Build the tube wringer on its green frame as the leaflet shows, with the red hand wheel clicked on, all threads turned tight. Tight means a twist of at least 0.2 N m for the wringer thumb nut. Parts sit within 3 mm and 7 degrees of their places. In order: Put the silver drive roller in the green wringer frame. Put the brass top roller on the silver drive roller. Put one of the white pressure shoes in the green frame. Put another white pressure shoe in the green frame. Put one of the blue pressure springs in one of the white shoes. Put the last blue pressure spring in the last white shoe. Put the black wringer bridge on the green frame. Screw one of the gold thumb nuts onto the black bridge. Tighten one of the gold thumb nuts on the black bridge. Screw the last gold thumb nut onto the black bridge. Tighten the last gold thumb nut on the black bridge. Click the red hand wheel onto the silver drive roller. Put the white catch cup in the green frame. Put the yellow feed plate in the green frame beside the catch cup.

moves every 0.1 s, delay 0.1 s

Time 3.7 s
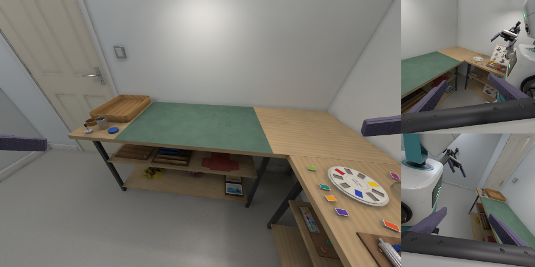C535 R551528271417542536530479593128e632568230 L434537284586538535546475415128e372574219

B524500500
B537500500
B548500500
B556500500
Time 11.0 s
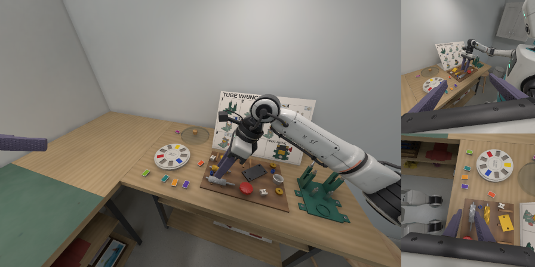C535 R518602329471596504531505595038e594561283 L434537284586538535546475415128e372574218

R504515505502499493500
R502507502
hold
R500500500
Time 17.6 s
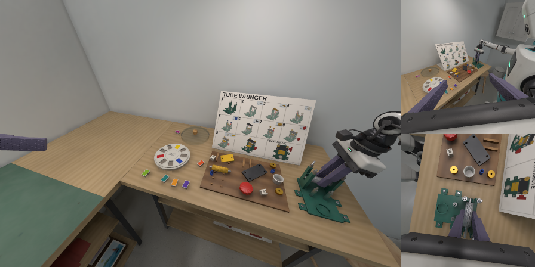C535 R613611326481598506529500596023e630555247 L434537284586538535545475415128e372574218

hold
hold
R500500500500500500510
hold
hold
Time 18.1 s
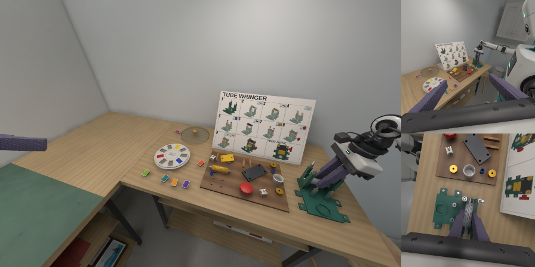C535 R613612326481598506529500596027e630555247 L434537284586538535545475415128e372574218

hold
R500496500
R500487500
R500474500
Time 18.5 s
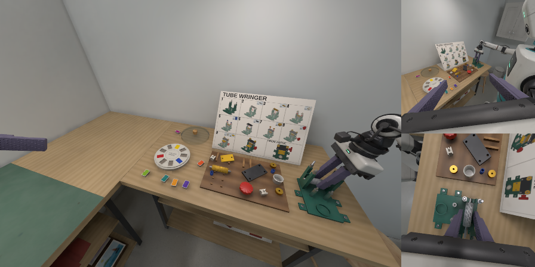C535 R612610326481598506529500596033e630554247 L434537284586538535545475415128e372574218

R500463500
R497456501
R491455502
R479465504
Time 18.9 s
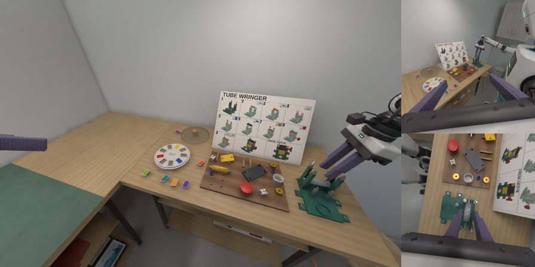C535 R611592326481598507529499596033e630549251 L434537284586538535545475415128e372574218

R464482508
R453496511499500500505
R449503511
R450506510
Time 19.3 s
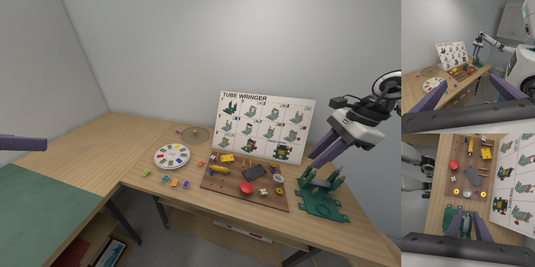C535 R592588330481598506530500596033e624549259 L434537284586538535545475415128e372573218

R451508511
R450509511
R450510511
R451511511501500501500
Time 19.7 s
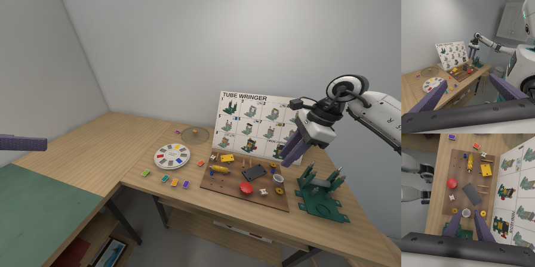C535 R570591335481598505530500596038e616552269 L434537284586538535545475415128e372573218

R451512511
R452513510
R452514511
R452515510
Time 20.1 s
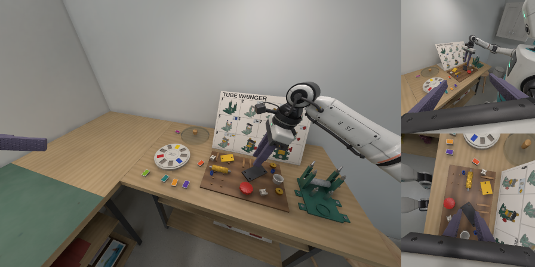C535 R549597340481598506530500596038e605554279 L434537284586538535545475415128e372573218

R452516510
R455517510
R458518510
R467517508
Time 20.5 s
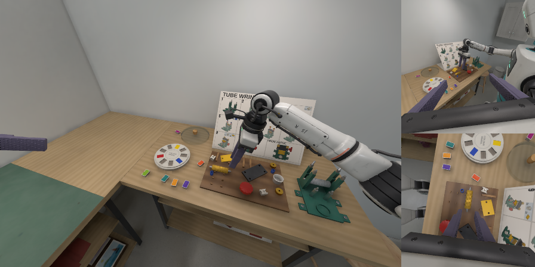C535 R529605344481598506530500596038e591557286 L434537284586538535546475415128e372573218

R479515505
R490511503
hold
R499501500
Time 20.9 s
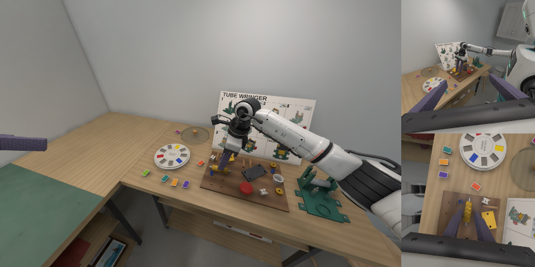C535 R523609346481598506530500596038e586558287 L434537284586538535545475415128e372573218

R500500500
hold
R500505500500501500500
R498512500500501501500
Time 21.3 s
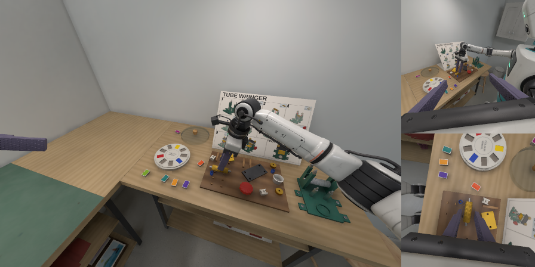C535 R523610346480598506530500595038e586559287 L434537284586538535545475415128e372573218

R498518500500501501500
R499519500
R499515500
hold
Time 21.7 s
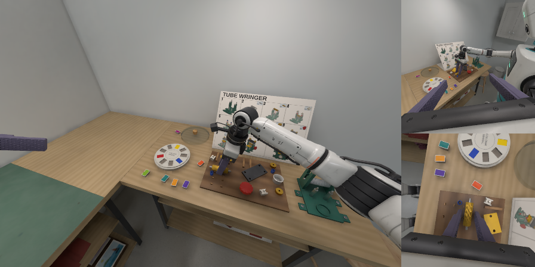C535 R522618346480598506531500595038e586562286 L434537284586538535545475415128e372574218

R499501500
R499500500500500500462
hold
hold
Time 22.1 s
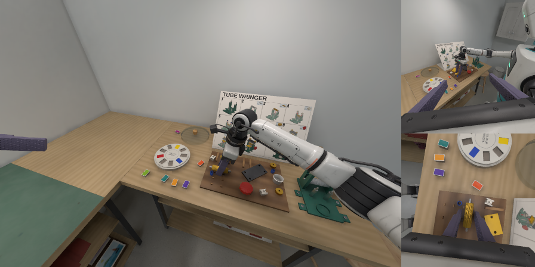C535 R522618346480598506531500595038e586563286 L434537284586538535545475415128e372574218

hold
hold
hold
hold
hold
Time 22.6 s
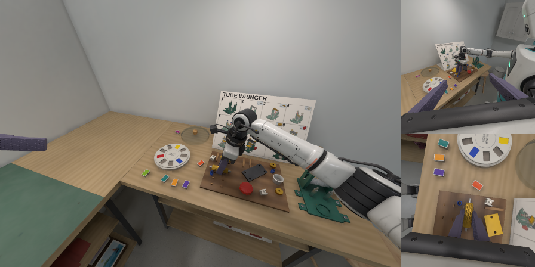C535 R522618346480598506531500595023e586563286 L434537284586538535545475415128e372574218

R502490500
R505481499
R518472497
R533470493
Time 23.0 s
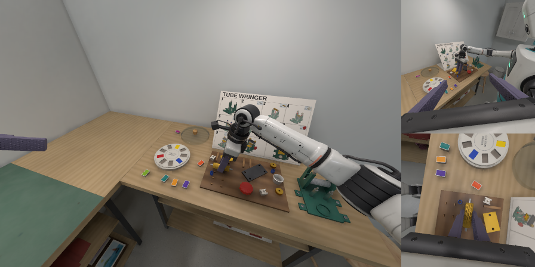C535 R526611345480598507531500595023e589560286 L434537284586538535545475415128e372573218

R543471490
R547474489
R549478489
R550480489
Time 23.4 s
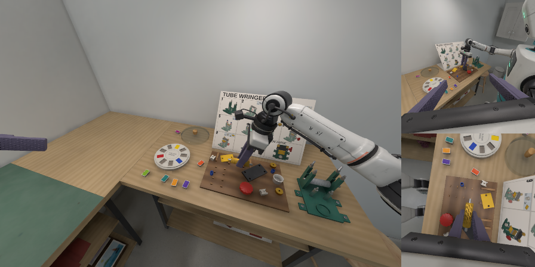C535 R546600340480598507531500595023e604555279 L434537284586538535545475415128e372574218

R551482489
R551483489
R551484489
R552486489500499500500
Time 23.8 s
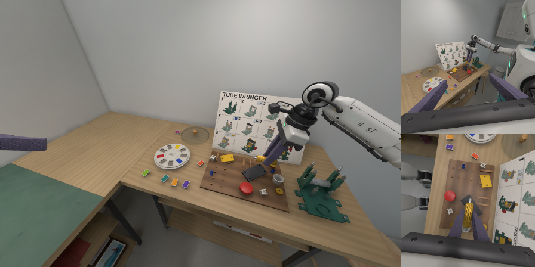C535 R568593336479598507531500595023e616552269 L434537284586538535545475415128e372574218

R553488488
R553489488
R553490489499500499500
R552493489
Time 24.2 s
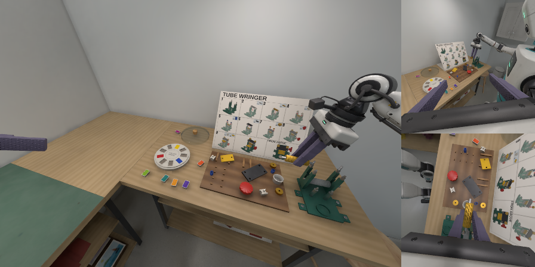C535 R591588331479598506530500595023e625549259 L434537284586538535545475415128e372574218

R551498489
R547502489
R534508492
R519512496
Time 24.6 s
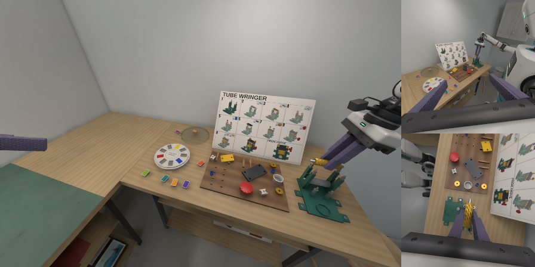C535 R611589326479598506530500595023e629548251 L434537284586538535545475415128e372574218

R507510499
R502505500
R500502500
hold
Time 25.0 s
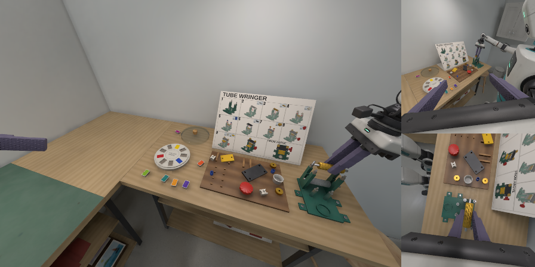C535 R613592326480598506530500595023e630548250 L434537284586538535545475415128e372574218

hold
hold
R500503500
R499508500501499501500
R499513500
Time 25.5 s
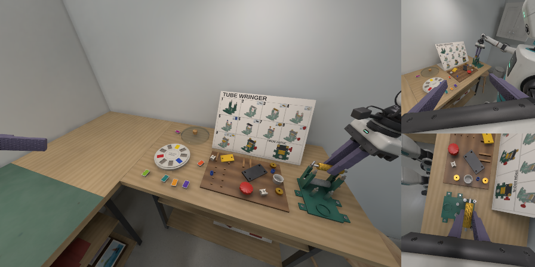C535 R612594326479598506529500596023e630549250 L434537284586538535545475415128e372573218

R500517500
R500519500
R500518500
R500514499
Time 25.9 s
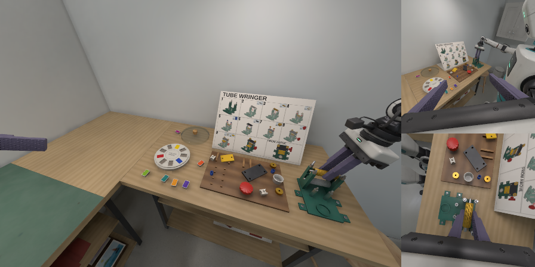C535 R612602326479598506529500596023e630552248 L434537284586538535545475415128e372573218

R500511499
R500508500
R500505500
R500502500
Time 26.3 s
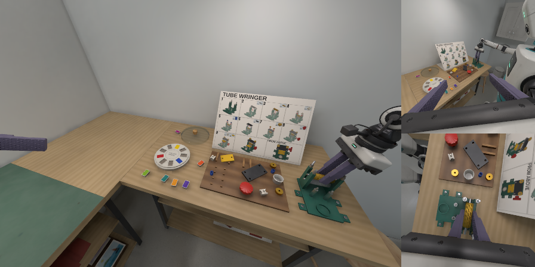C535 R612606326479598507529500596023e630553247 L434537284586538535545475415128e372573218

hold
hold
R500500500500500500510
hold
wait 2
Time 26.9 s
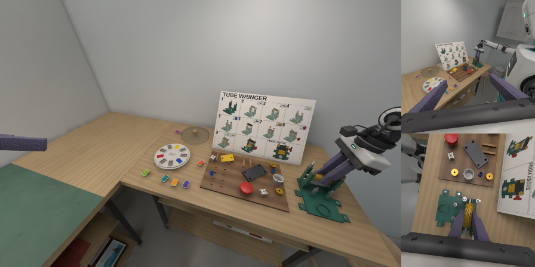C535 R612606326479598507529500596033e630553248 L434537284586538535545475415128e372574218

R500495500
R500486500
R499472500
R499459500
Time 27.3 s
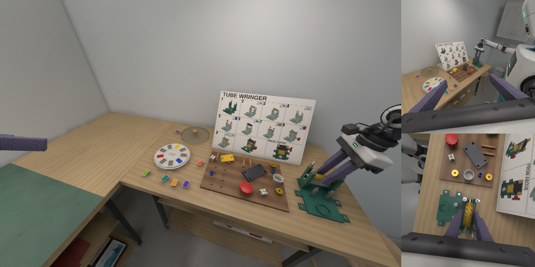C535 R612602326479598507529500596033e630551248 L434537284586538535545475415128e372574218

R491460503500504501500
R478472507500511502500
R468485511500515502500
R465493512501517502500
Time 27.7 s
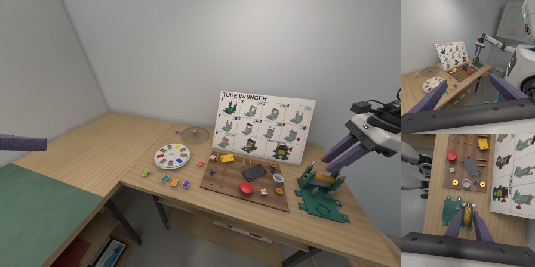C535 R606588328478597509539500592033e629548252 L434537284586538535545475415128e372574218

R464498513502519503500
R464500513502519503500
R463501513502518503500
R464502512502518503500
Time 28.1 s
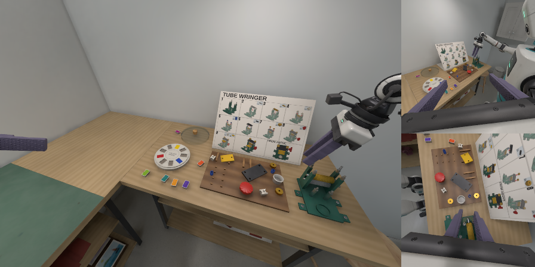C535 R590587334479596518563500578033e626550256 L434537284586538535545475415128e372573218

R465503513502519503500
R465503513502519502500
R465504513503519502500
R465504513503519502500
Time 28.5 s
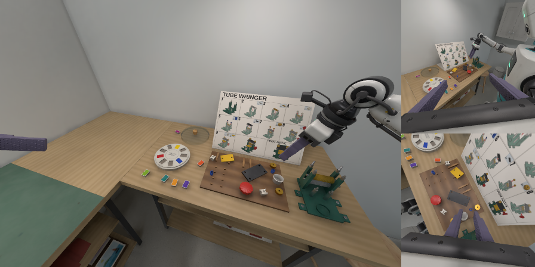C535 R575588339482595526582500557033e622552262 L434537284586538535545475415128e372573218

R466505512503518502500
R466505513503518501500
R466506513503519501500
R466506513504519501500
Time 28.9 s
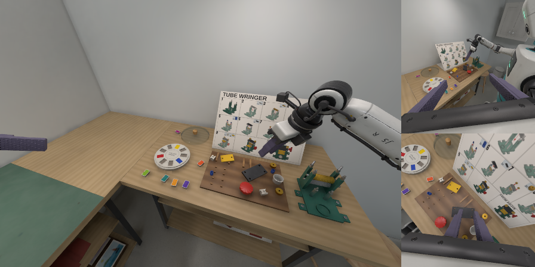C535 R559590345489593534595500531033e613554271 L434537284586538535545475415128e372573218

R466507512504519501500
R467507512503518501500
R467508512503518500500
R467509512503519500500
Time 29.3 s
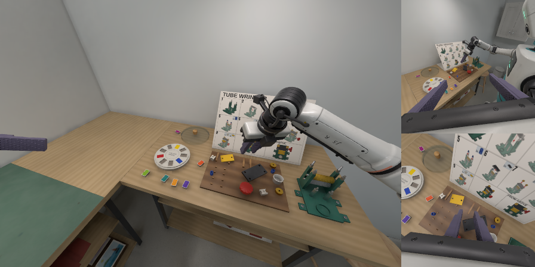C535 R545593350499591541600500504033e600556281 L434537284586538535546475415128e372573218

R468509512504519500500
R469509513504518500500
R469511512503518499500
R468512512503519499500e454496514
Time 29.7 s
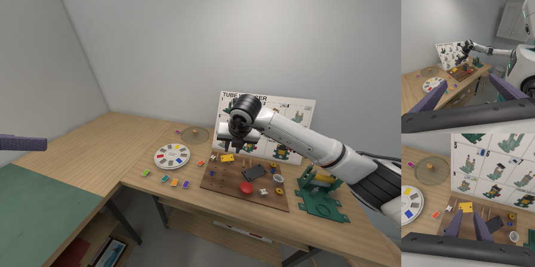C535 R531598356511589544597500475033e582557289 L434537284586538535546475415128e372573218

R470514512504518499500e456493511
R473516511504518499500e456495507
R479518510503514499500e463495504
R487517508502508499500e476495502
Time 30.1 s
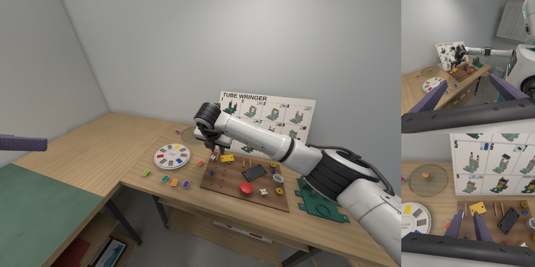C535 R518604361525587542586500450033e563555293 L434537284586538535546475415128e372574218

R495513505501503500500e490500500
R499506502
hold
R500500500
